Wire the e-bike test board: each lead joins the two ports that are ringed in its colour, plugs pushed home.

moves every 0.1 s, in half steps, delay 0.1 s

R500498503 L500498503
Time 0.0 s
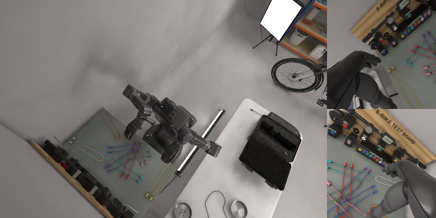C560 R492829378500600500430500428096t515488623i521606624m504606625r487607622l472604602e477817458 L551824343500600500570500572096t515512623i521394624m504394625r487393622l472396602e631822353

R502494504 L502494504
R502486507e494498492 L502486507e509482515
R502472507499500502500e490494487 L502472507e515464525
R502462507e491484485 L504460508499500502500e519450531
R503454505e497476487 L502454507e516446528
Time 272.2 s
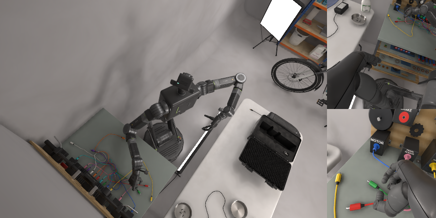C560 R505913300539588474445500417008t517530606i518564607m506543574r490540566l479539559e479886408 L636864424432566531518473595096t515512623i521394624m504394625r487393622l472396602e704810503

R523500516497462495500t500496502i499503502r500500501l500500501
R523506516497462495500m500500502r500500502
R522516514499462494500
R518524511499466494500e476472496
R512526507500476496500
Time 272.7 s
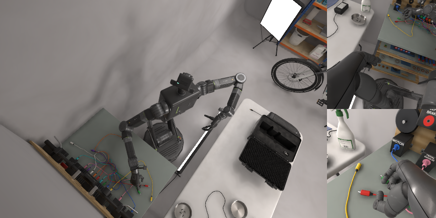C560 R511914305549586487475500403009t518530606i518564607m506544574r490540566l478539559e471879410 L636864424432566531518473595096t515512623i521394624m504394625r487393622l472396602e704810503

R506522504498488496500
R505514502
R503504501500498500500
hold
hold
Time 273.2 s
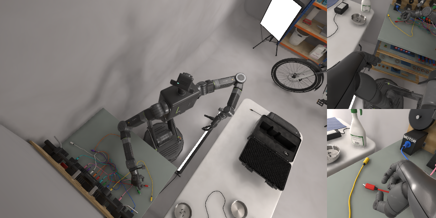C560 R513918306553585493487500401009t518529606i518564607m506543574r490540566l478539559e469877410 L636864424432566531518473595096t515512623i521394624m504394625r487393622l472396602e704810503

hold
R513506494
R525514486
R533524480
R533532480
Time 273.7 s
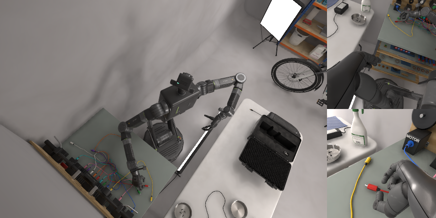C560 R515920305553585493487500401009t518529606i518564607m506543574r490540566l478539559e471878408 L636864424432566531518473595096t515512623i521394624m504394625r487393622l472396602e704810503

R525536486
R514532493
R507524497
R504518498
R502508499
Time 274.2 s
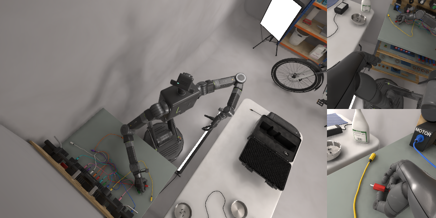C560 R520929302553585493487500401009t518529606i518564607m506543574r490540566l478539559e475882405 L636864424432566531518473595096t515512623i521394624m504394625r487393622l472396602e704810503

hold
hold
hold
Rt500505500i501495500
hold
hold
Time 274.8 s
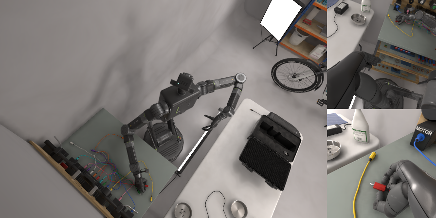C560 R520929302553585493487500401008t518530606i518563608m506543574r490540566l478539559e476882405 L636864424432566531518473595096t515512623i521394624m504394625r487393622l472396602e704810503

Rt500502500i500495500
Rt500503497i500494497
Rt502517490i503483489m500500498r500500498l501500498
Rt504528480i506475479m500500497r500500497
Rt505530478i507473478m500500497l501501497
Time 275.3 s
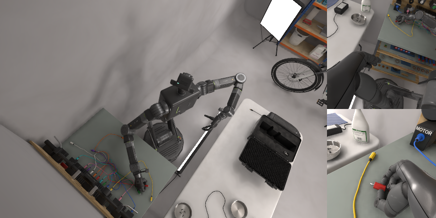C560 R520929302553585493487500401001t518534605i519557607m506543573r490540565l478539559e476882405 L636864424432566531518473595096t515512623i521394624m504394625r487393622l472396602e704810503

Rm500500497r500500497
Rm500500497r500500497l501500498
Rm500500497l500500498
Rm500500497r500500497l500500498
hold
R500496500m500500497r500501497l500501498
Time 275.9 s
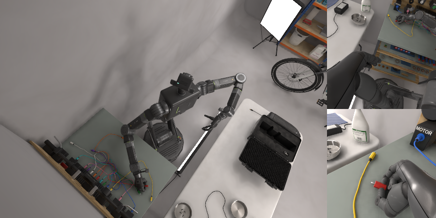C560 R520929302553585493487500401000t518537605i519558607m507543567r490540560l479540555e476882405 L636864424432566531518473595096t515512623i521394624m504394625r487393622l472396602e704810503

R500480500500502500500
R500460500500504500500
R499440498500510500500m500501498r499501498l500501498
R497434499500518500500
R496436497500532500500
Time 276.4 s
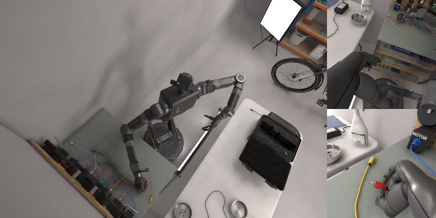C560 R520922302552585491484500401000t518537605i518558607m507544564r490541557l478541552e474881405 L636864424432566531518473595096t515512623i521394624m504394625r487393622l472396602e704810503

R494442496501546502500m500501499r500502499
R491444495500558500500
R490448493500562500500
R488452493500566500500
R487456491500568500500
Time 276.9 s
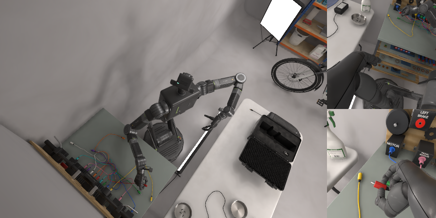C560 R517908300545585471446500416000t518537605i518558607m507545563r490543556l478542551e482889407 L636864424432566531518473595096t515512623i521394624m504394625r487393622l472396602e704810503

R486460489500568500500
R484462485501568502500e563514442
R482466484501568502500e561502432
R480470481503570501500e561496427
R479472479502570499500
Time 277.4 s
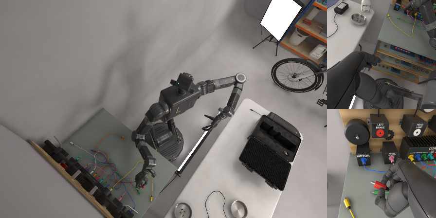C560 R511898297520584451408500461000t518537605i518558607m507545563r490543556l478542551e499894395 L636864424432566531518473595096t515512623i521394624m504394625r487393622l472396602e704810503

R476472476501568502500
R472474473501568502500
R468476469501568502500
R463478462500564500500e576456422
R459482460500560500500e582448426
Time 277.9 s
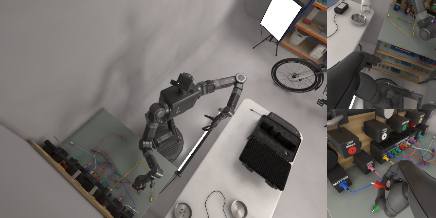C560 R503891290488585448402500522000t518537605i518558607m507545563r490543556l478542551e515889376 L636864424432566531518473595096t515512623i521394624m504394625r487393622l472396602e704810503

R455486455500552500500e574436426
R451490448500544500500e545424426
R452496450500528500500
R454498453500514500500
R463498464500504500500
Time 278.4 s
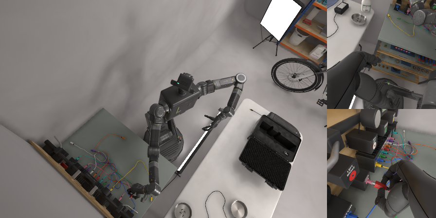C560 R491888278468585458420500560000t518537605i518558607m507545563r490543556l478542551e529873358 L637864424432566531518473595096t515512623i521394624m504394625r487393622l472396602e704810503

R474498472
R487498486
hold
hold
R501498502
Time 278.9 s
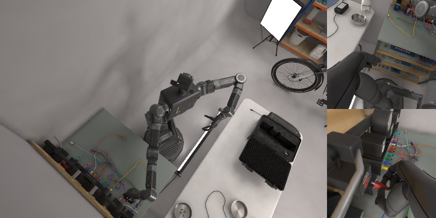C560 R485889272467585458421500562000t518537605i518558607m507545563r490543556l478542551e527865353 L636864424432566531518473595096t515512623i521394624m504394625r487393622l472396602e704810503

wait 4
R499496503
hold
hold
R499496503
hold
hold
R499500498506504495500
R499504494512506492500
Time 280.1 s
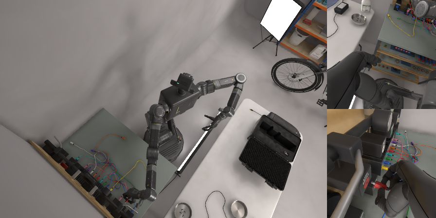C560 R485889272468585459421500561000t518537605i518558607m507545563r490543556l478542551e527865353 L636864424432566531518473595096t515512623i521394624m504394625r487393622l472396602e704810503

R497502493
R496500495
R496498495
R496496495
R496496495
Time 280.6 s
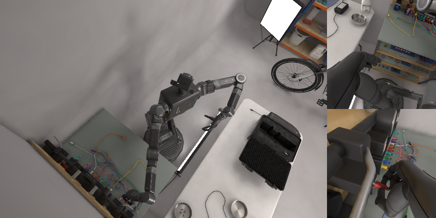C560 R484890270469588464423499563000t518537605i518558607m507545563r490543556l478542551e527857350 L636864424432566531518473595096t515512623i521394624m504394625r487393622l472396602e704810503

R496496497499500498500
R496496497
R494496496
hold
Rt505526480i507472478
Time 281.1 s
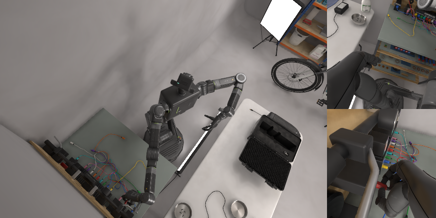C560 R484890270470588464423500564000t517537605i518559607m507545563r490543556l478542551e526855349 L636864424432566531518473595096t515512623i521394624m504394625r487393622l472396602e704810503

hold
hold
R498498501
R503498505
R504500509
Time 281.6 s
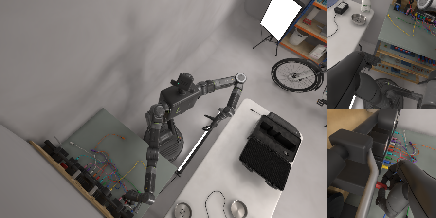C560 R484889270470588463423500563000t517537605i518559607m507545563r490543556l478542551e526855349 L636864424432566531518473595096t515512623i521394624m504394625r487393622l472396602e704810503

R504502509
R501500506
R500500504
R498498501
R496498497
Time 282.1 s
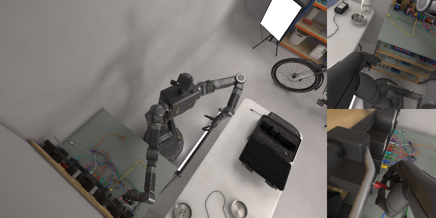C560 R484890271470588464423500563000t517537605i518558607m507545563r490543556l478542551e526858350 L636864424432566531518473595096t515512623i521394624m504394625r487393622l472396602e704810503

R494496496
R494498496
R496496497
R496496497
hold
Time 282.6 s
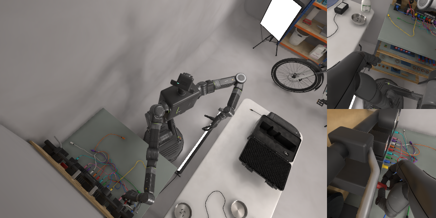C560 R483890270470588464423500563000t517537605i518559607m507545563r490543556l478542551e526856349 L636864424432566531518473595096t515512623i521394624m504394625r487393622l472396602e704810503

hold
hold
R496492497495504504500
R498486496491508509500
R499484494492508506500
R497484495494506505500
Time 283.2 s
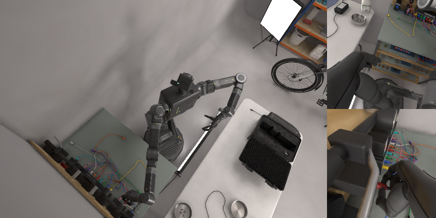C560 R483890269467587462424500566000t516537605i518559607m507545563r490543556l478542551e526855349 L636864424432566531518473595096t515512623i521394624m504394625r487393622l472396602e704810503

R495484489
R492486484496504502500t507528478i507470477
R491484480498506501500
R491486486498504501500e488380475
R495488494i508468475e489420485
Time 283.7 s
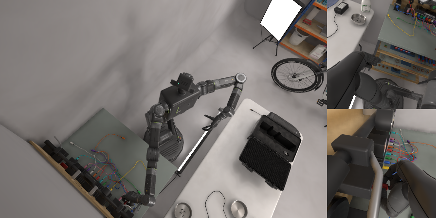C560 R482889267463585462428500569000t513539605i518560608m507545563r490543556l478542551e526844345 L636864424432566531518473595096t515512623i521394624m504394625r487393622l472396602e704810503

Re496468495
hold
hold
hold
Rt508524482i507470478m500500501r500500501
Rt506512491i504481489m500499505r500499502l501498502
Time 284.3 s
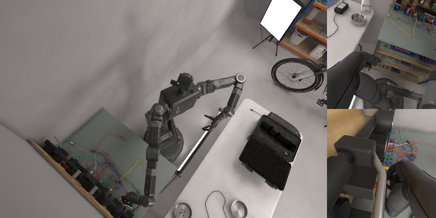C560 R482889267463585463428500570000t513539605i518561608m507545563r490543556l478542551e525834343 L636864424432566531518473595096t515512623i521394624m504394625r487393622l472396602e704810503

Rt505497501i501497498m500498510r500499505l500499504
Rt504491502i499504500m500500508r500498505l500498505
Rt505490502i500505500m500500506r500499505
Rt502491501i499504499l500500502
Rt501497500i500502499r500500502l501500502
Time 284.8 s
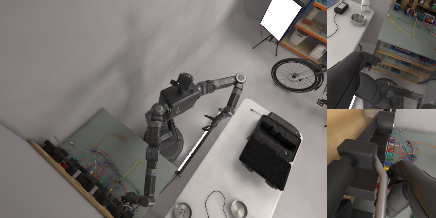C560 R481888266463585462428500570007t517532607i518564608m507544572r490541562l478539556e525833343 L636864424432566531518473595096t515512623i521394624m504394625r487393622l472396602e704810503

Rt499500500i500500499m500500502r500500502
Ri500499500r500500502l501500502
Rm499500502r500500502l500500502
Re503522501
Rr500499501e506558508
R505496506m500500501
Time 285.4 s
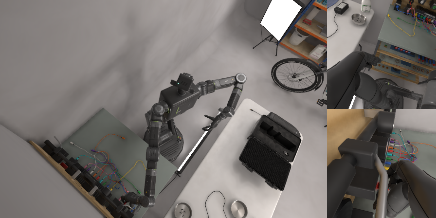C560 R482887266463585462428500570010t517529607i517565608m506544574r490541565l478539559e525835343 L636864424432566531518473595096t515512623i521394624m504394625r487393622l472396602e704810503

R511494515
R516484525
R519478535i500499500m500500499
R524476542e517568527
R525474544
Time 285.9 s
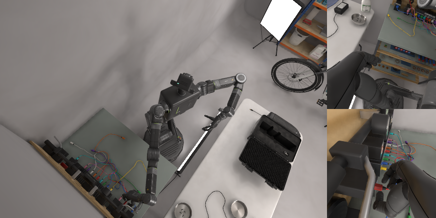C560 R485885270463585462428500570010t517529607i517565608m506543575r490540566l478539559e528855348 L636864424432566531518473595096t515512623i521394624m504394625r487393622l472396602e704810503

R521480536
hold
hold
hold
hold
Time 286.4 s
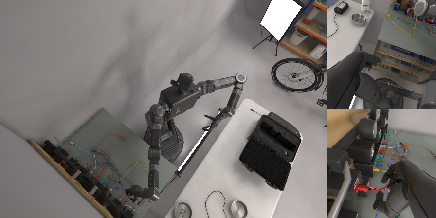C560 R489882277463585462428500570010t517529607i518565608m506543574r490540566l478539559e530863353 L636864424432566531518473595096t515512623i521394624m504394625r487393622l472396602e704810503

R513496518500498500500e514522511
R525498535500494500500e528544527
R529506544500480500500e538568544
R523512540500466500500e540574557
R517520536500454500500e530578565
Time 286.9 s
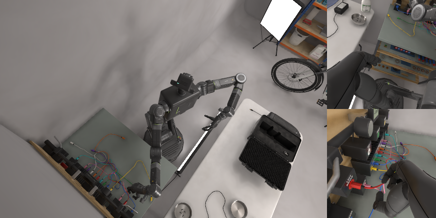C560 R493882282466585460424500565010t517529607i518565608m506543574r490540566l478539559e535871357 L636864424432566531518473595096t515512623i521394624m504394625r487393622l472396602e704810503

R513524532500448500500e512574569
R512530530498444501500e491572575
R511534528498440501500
R509536524500438500500
R508538523501438502500e449552575
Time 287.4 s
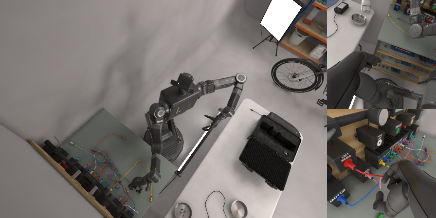C560 R497890289488585448403500523010t517529607i518565608m506543574r490540566l478539559e536890376 L636864424432566531518473595096t515512623i521394624m504394625r487393622l472396602e704810503

R508542521500436500500e439546577
R507544519500436500500e438536575
R505544515500438500500e443526571
R507548514500438500500e438518566
R506550513499442498500e438512560
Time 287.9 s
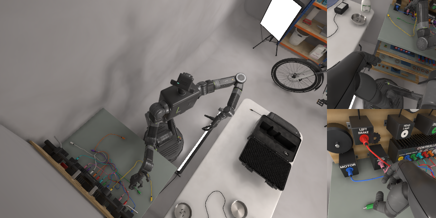C560 R500901294516585450405500468010t517529607i518565608m506543574r490540566l478539559e522900394 L636864424432566531518473595096t515512623i521394624m504394625r487393622l472396602e704810503

R503550512499446498500e439504553
R502552508500452500500e443498542
R503550505500460500500e452494534
R502542504499476498500
R501530502499490498500
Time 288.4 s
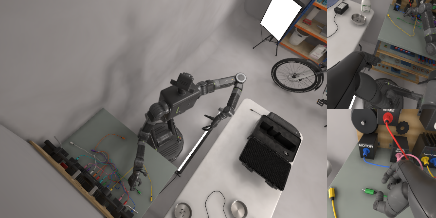C560 R502914297537585462429500430010t517529607i518565608m506543574r490540566l478539559e508901407 L636864424432566531518473595096t515512623i521394624m504394625r487393622l472396602e704810503

R503516501
R502506499
R500500500500500500500
hold
hold
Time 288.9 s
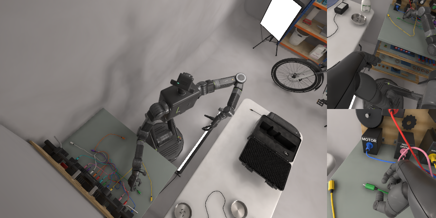C560 R502918298539585464432500427010t517529607i518565608m506543574r490540566l478539559e507901408 L636864424432566531518473595096t515512623i521394624m504394625r487393622l472396602e704810503

R507506488
R512514474500498500500
R515526466
R515534466501498502500
R513536476
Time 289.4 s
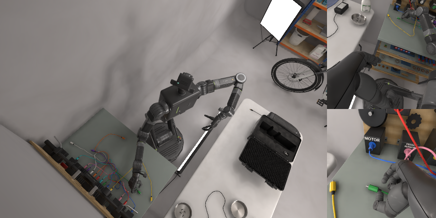C560 R504921294539585464433500426010t517529607i518565608m506543574r490540566l478539559e508901405 L636864424432566531518473595096t515512623i521394624m504394625r487393622l472396602e704810503

R507532486
R502526495
R502518499
R500508500
R500504500
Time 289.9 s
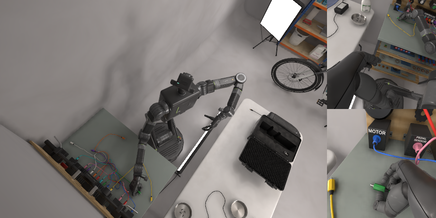C560 R506929290539585464433500426010t517529607i518565608m506543574r490540566l478539559e510901403 L636864424432566531518473595096t515512623i521394624m504394625r487393622l472396602e704810503

R500500500
hold
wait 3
R500500500
hold
hold
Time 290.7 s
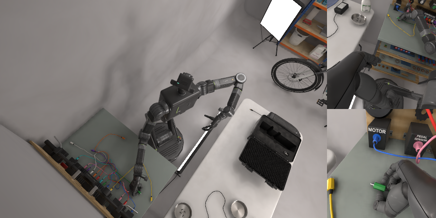C560 R506929290539585464433500426010t517529607i518565608m506543574r490540566l478539559e510901403 L636864424432566531518473595096t515512623i521394624m504394625r487393622l472396602e704810503

Rt500505500i500495500
hold
Ri501495500
Ri501495500
Rt500498500i500497500
Rt501510494i502488493m500500499r500500499l501500499
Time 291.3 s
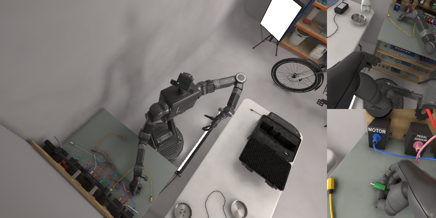C560 R506929290539585464433500426003t518533607i518560608m506543574r490540566l478539559e510901403 L636864424432566531518473595096t515512623i521394624m504394625r487393622l472396602e704810503

Rt503522486i505479485m500500497r500500497l501500497
Rm500500497
R502498499t502516491i504484490m500500497r500500497
Rt501514492i503486492m500500497r500500497l501500498
Rm500500497l501500498
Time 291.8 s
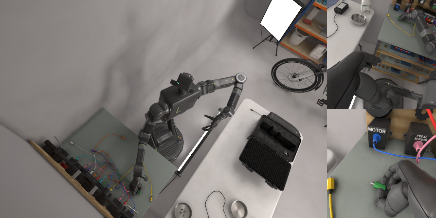C560 R506929290539585464433500426000t518535606i519557607m506543571r490540563l479539557e510901403 L636864424432566531518473595096t515512623i521394624m504394625r487393622l472396602e704810503

Rm500500497r500500497l500500498
Rm500500497r500500497l500500498
R500496500
R498482501m500500497r500501498l500501498
R496464502
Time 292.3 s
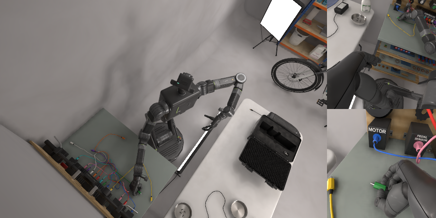C560 R506929290539585464433500426001t518535606i519557607m506543566r490540559l479539554e510901403 L636864424432566531518473595096t515512623i521394624m504394625r487393622l472396602e704810503

R492444506500506500500
R485432511500514500500m500501498r499501499l500501499
R476426520500528500500
R466430527500540500500
R457434536500550500500t502516492i503484491m500501500r500501499l500501499
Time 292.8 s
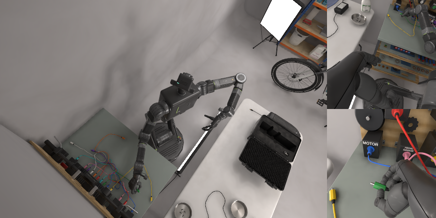C560 R503916292535585461426500433001t518535606i519557607m506544563r490541557l478541552e511901402 L636864424432566531518473595096t515512623i521394624m504394625r487393622l472396602e704810503

R448440540500556500500t502519489i504482488e530504488
R437444545500562500500t503522486i505479485r500501499e525500484
R428448549502564499500t503525483i505477482r500501499
R422454550502562499500t504527481i506475480
R417460550503562501500t505529478i507473477
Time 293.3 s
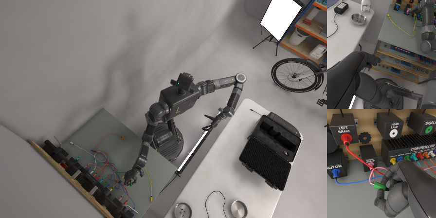C560 R487901302513585448403500476001t518535606i519557607m506545563r490542556l478542551e518902399 L636864424432566531518473595096t515512623i521394624m504394625r487393622l472396602e704810503

R415466549501560502500
R411470546501556502500e488486470
R408474543500552500500e478484468
R403476539500550500500t503526480i507473478e472480464
R404480531502548499500t502523484i506476482m500501498r500501499l500500499e469476462
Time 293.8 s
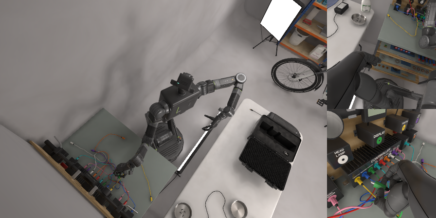C560 R464892314486585449404500526000t519536605i518558607m506545563r490543556l478542551e518899392 L636864424432566531518473595096t515512623i521394624m504394625r487393622l472396602e704810503

R403482523503546501500t502519488i505479486m500501497r500501498l500501498
R408488512501536502500t501515491i504483489
R416492500501528502500t500513493i503485492m501500500
R431496488500516500500t501515491i504484490m500499501r500500501l500499501
R445496482500508500500t501518489i504482488m500499502
